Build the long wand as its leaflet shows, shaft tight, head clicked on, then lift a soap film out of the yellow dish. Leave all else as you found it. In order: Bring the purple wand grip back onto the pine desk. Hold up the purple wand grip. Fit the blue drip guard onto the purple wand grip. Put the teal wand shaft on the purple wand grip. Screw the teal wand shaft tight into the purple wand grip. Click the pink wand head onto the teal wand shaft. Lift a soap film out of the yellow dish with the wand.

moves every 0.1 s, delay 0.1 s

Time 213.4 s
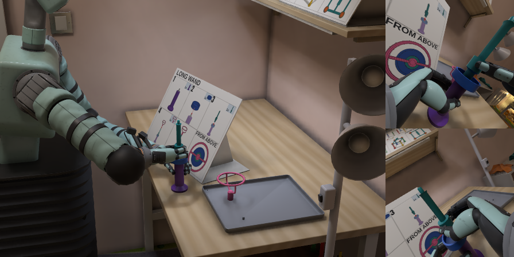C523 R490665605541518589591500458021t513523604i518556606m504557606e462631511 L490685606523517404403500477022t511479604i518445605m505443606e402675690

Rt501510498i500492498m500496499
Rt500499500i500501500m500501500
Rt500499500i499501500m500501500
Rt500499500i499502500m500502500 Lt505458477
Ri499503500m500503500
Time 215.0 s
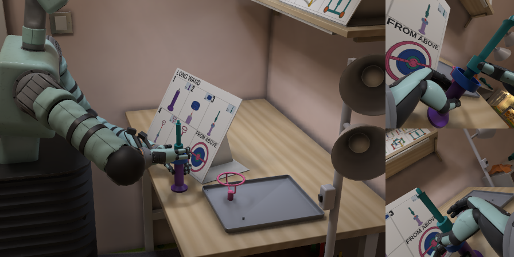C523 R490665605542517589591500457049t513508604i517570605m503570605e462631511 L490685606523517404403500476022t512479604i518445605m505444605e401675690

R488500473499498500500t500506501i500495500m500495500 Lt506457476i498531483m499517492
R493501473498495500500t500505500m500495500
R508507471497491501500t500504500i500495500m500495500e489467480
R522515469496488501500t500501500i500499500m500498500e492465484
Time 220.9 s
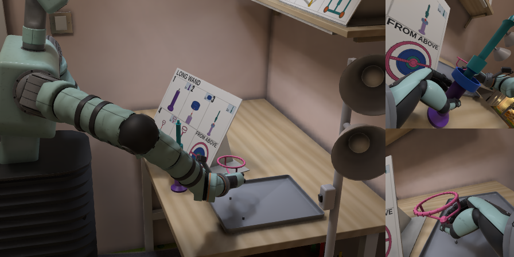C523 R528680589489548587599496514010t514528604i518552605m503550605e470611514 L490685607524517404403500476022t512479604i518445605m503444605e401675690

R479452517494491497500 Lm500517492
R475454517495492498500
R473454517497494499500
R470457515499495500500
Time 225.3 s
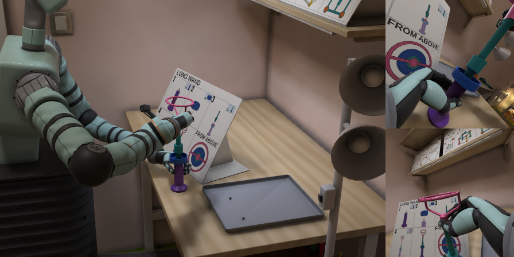C523 R490642605481542589592476531007t521532603i517554605m502549605e447622493 L490685607524517404403500476022t513479604i519445605m505444605e401675690

R498499501500500496500
R498498501501500492500
R498499501501500494500
R498501501t499530483i500476489m501489494
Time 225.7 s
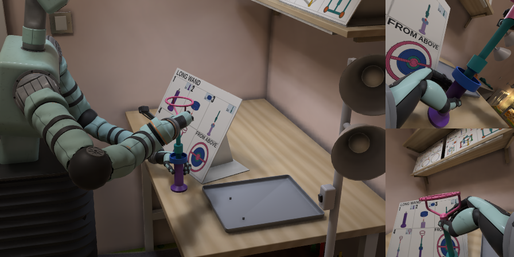C523 R490642605483543589590470531007t521531603i516554605m502548605e445625493 L490685607524517404403500476022t514479604i519445605m505444605e401675690

Rt499511496i500491498m501496499
Rt500499500i499500500m500501500
Rt499499500i499501500m500502501
Rt499499500i500501500m500503500
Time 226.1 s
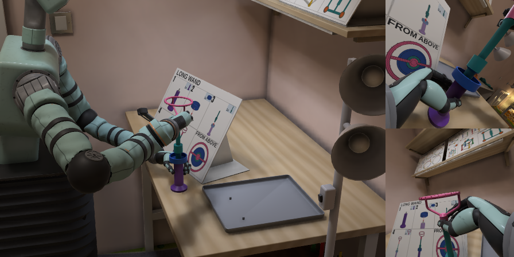C523 R490642605484543589589468531009t523530603i517555606m502548605e445626493 L490685607524517404403501476022t513479604i519445605m505444605e401675690

Rt499498500i500502500m500503500
Rt497493500i500505499m500507499
Rt493488501i501509499m501510500
Rt493491501i501509499
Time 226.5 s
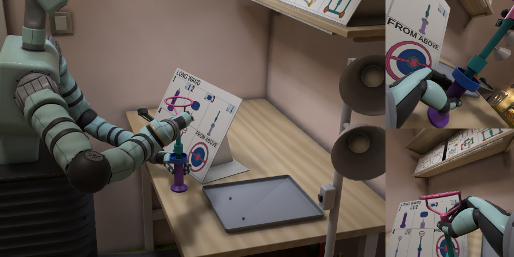C523 R490642605484543589590468531016t522527603i516559606m502553605e445626493 L490685607524517404403500476022t514479604i519445605m505444605e401675690

Rt494495501i501503500
Ri501498501
Rt498499500i500495500
Ri500496500
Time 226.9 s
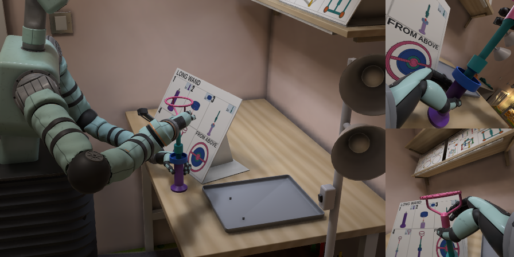C523 R490642605484543589590468531032t514518604i518565605m503561605e445626493 L490685607524517404403500476022t514479604i519445605m505444605e401675690

Rt499500500
hold
R500499499
R501499489
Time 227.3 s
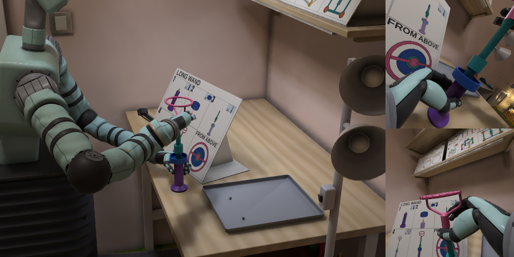C523 R490642605484543589590468531030t513518604i518561605m503561605e445626493 L490685607524517404403500476022t514479604i519445605m505444605e401675690

R503498478
R504498472
R504499472500501501500
R506498478498505502500
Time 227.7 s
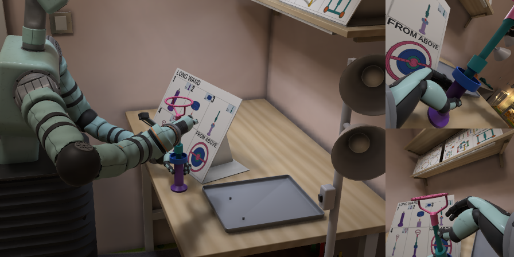C523 R492642595484543589590468531030t513518604i518561605m503561605e441619489 L490685607524517404403500476022t514479604i519445605m505444605e401675690

R508496485496509504500 L499498500
R510494492496511504500 L499490501
R513492497497510504500 L499480501
R523487504496511505500 L501473503500501497500
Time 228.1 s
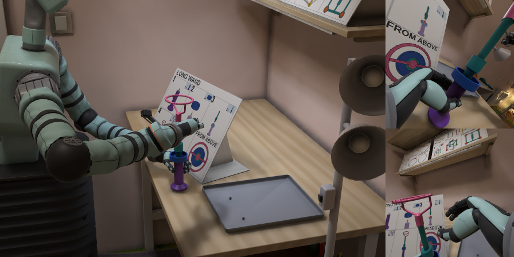C523 R497641589494546588595475520030t513518604i518561605m503561605e436615486 L490683607524517404403500476022t513479604i519445605m505444605e401675690

R533482509496513506500e526494514 L503469506501503494500
R539480514497511506500 L508463514503503491500
R541479517497508506500 L512457522505503488500
R541478520498506505500 L514455525506503488500
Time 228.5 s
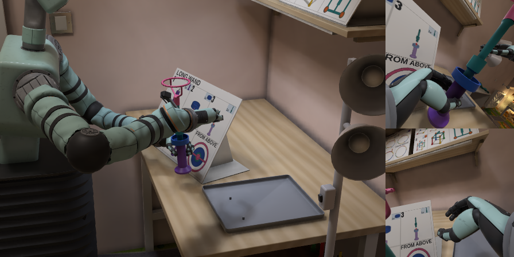C523 R513634593503550586599485505030t513518604i518561605m503561605e446612491 L493668611522519404403511480022t513479604i519445605m505444605e406671697

R540477521499503504500 L514455526507501489500e524466533
R540478521500500504500 L514455528508500490500e522463532
R540477522500498504500 L514456529509500491500e519460530
R540477523501495504500e530494537 L515457530510499491500e516457528
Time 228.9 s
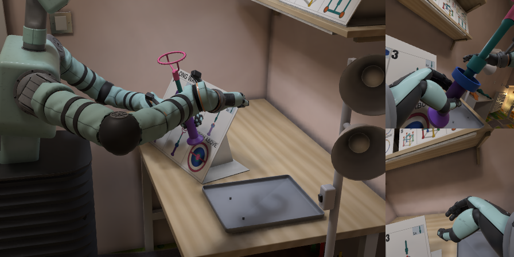C523 R531625602501551586600493503030t513518604i518561605m503561605e461607503 L500649623524527407406529484022t513479604i519445605m505444605e416656711

R540477522502493503500e530504541 L514457531510499491500e513455526
R541476522502491502500 L514458531510498491500e510452525
R540477521502489503500 L514459531511498491500e507450522
R532481517503489502500 L514459532513497491500e504448519
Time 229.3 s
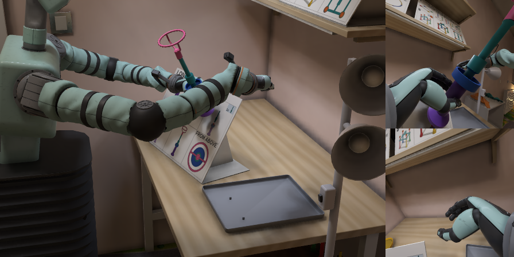C523 R549615611487549586599498516030t513518604i518561605m503561605e474607520 L507631637531537413411544487022t513479604i519445605m505444605e421636723

R521486513503492501500 L513459533514496491500
R509492507501496500500 L512459533514496491500
R501496503 L511460533515496492500t508456475
L511462531516496492500
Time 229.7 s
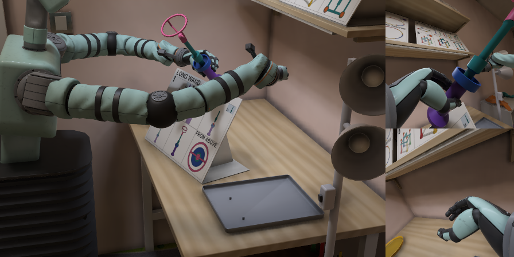C523 R557611616476546585596500527030t513518604i518561605m503561605e480607539 L514615652542550424419558494022t513479604i519445605m505444605e421613731

L511465531516495492500
L510468530516495492500
L510469530516495493500
L509471529516495493500
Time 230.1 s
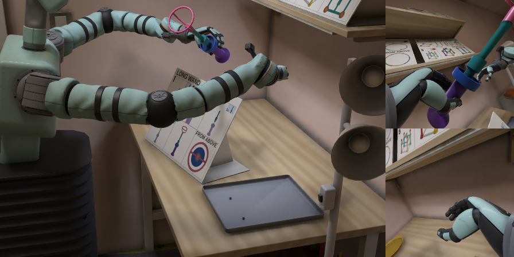C523 R557611616476547585596500527030t513518604i518561605m503561605e481607540 L520600667553561441427568504022t514480604i519445605m505445605e418591733

L507473527516495493500
L506475526517494493500
L506476525517494493500
L505480521515496495500
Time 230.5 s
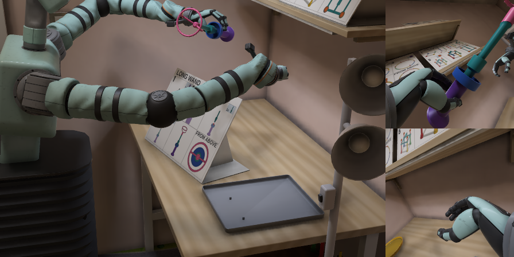C523 R557611616477547585596500527030t513518604i518561605m503561605e481607539 L524589680565567463434573517022t515480604i519445605m505445605e414576731

L504484518512496496500
L503487515511496496500
L502489512509497497500
L500492507505499498500
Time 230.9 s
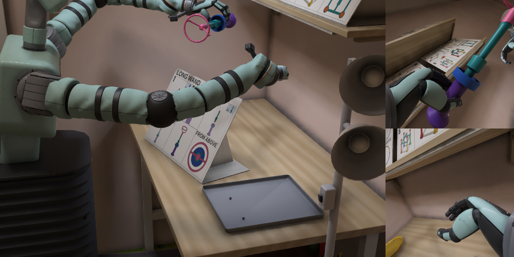C523 R558611616477547585596500527030t513518604i518561605m503561605e481607540 L527583688571568479438573527022t515480604i519445605m505445605e412568728

hold
hold
L499499499500499500500
Lt505456475i498531484m499515493
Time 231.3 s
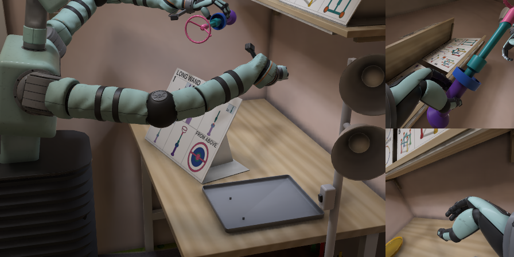C523 R558611616477547585596500527030t513518604i518561605m503561605e481607540 L527582690572567481439573529022t515480604i519445605m505445604e411566727

L498498499
hold
hold
R497498498 L498498499
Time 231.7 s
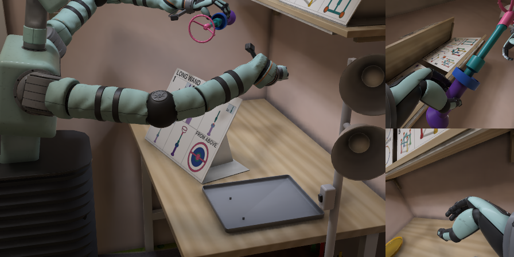C523 R558611616477547585596500527030t513518604i518561605m503561605e481607539 L527582690572567482438573529022t514480604i517445605m502445604e411566727

L498498498
hold
hold
hold
L501492509507499497500
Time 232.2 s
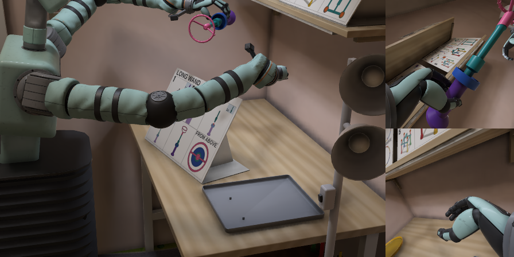C523 R557611616477547585596500527030t513518604i518561605m503561605e480607539 L527582689572567482438573529022t514480604i517445605m502445604e411566727

L503486519514497495500
L503484521517495494500
L502485521518495494500
L502487521517496494500t504456475i499531483m502514494
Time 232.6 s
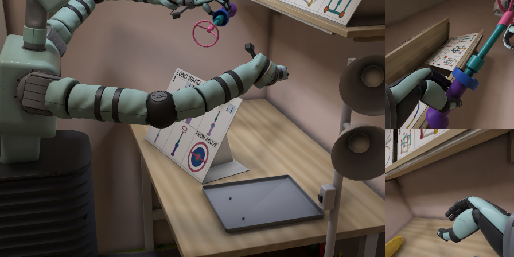C523 R557611616477547585596500527030t513518604i518561605m503561605e480607539 L529578696576565496442571539022t514480604i517445605m502445604e411563726

L502488519517496495500
L502490519517495495500
L502491518517496494500
L501492518517496495500
